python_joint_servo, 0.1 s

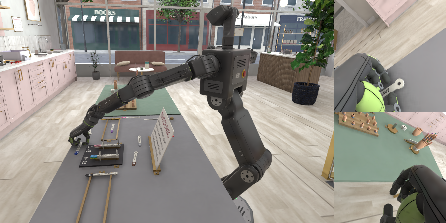R joints 88 88 -79 119 81 -63 22, 431 -367 268, 1 0 -100, 98 20 1, 8, tips 18 30 107, 18 63 108, 6 43 74, -10 41 66, -21 39 60. L joints 63 63 -96 51 64 -31 59, 508 637 -4, 0 -1 -100, -70 -72 0, 9, tips 17 -30 106, 18 -64 107, 6 -44 74, -10 -40 66, -22 -39 60. Torso joints 459. Base. Camera -509 1204 561, 58 -75 -32, -79 -62 2
right.servo_j([1.529, 1.541, -1.371, 2.076, 1.415, -1.094, 0.380])
right.gripper.move(0.008)
right.move_thumb(0.018, 0.030, 0.107)
right.move_index(0.018, 0.063, 0.108)
right.move_middle(0.006, 0.043, 0.074)
right.move_ring(-0.010, 0.041, 0.066)
right.move_little(-0.021, 0.039, 0.060)
left.servo_j([1.095, 1.098, -1.679, 0.888, 1.110, -0.544, 1.030])
left.gripper.move(0.009)
left.move_thumb(0.017, -0.030, 0.106)
left.move_index(0.018, -0.064, 0.107)
left.move_middle(0.006, -0.044, 0.074)
left.move_ring(-0.010, -0.040, 0.066)
left.move_little(-0.022, -0.039, 0.060)
torso.move(0.459)
base.move(0.000, 0.000, 0.000)

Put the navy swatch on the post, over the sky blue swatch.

right.servo_j([1.529, 1.540, -1.371, 2.076, 1.414, -1.094, 0.381])
right.move_thumb(0.018, 0.029, 0.107)
right.move_middle(0.006, 0.044, 0.074)
right.move_ring(-0.010, 0.041, 0.065)
right.move_little(-0.021, 0.039, 0.059)
left.servo_j([1.089, 1.090, -1.678, 0.876, 1.113, -0.538, 1.027])
left.move_thumb(0.017, -0.030, 0.107)
left.move_index(0.018, -0.064, 0.108)
left.move_middle(0.006, -0.044, 0.073)
left.move_ring(-0.010, -0.040, 0.065)
left.move_little(-0.021, -0.039, 0.059)
